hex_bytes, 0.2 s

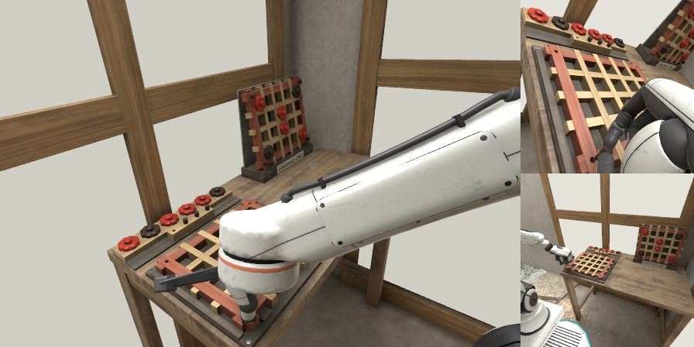R -53 458 398, -1 100 6, -12 -6 99, 1, tips 24 50 154, 26 80 157, 9 64 89, -14 60 79, -31 60 72. Base. Camera 524, -2 44 90, 100 6 0

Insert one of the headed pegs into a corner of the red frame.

8077FB8507DC7F47E3FFF800800800800800800800800800800800800800800800800800800
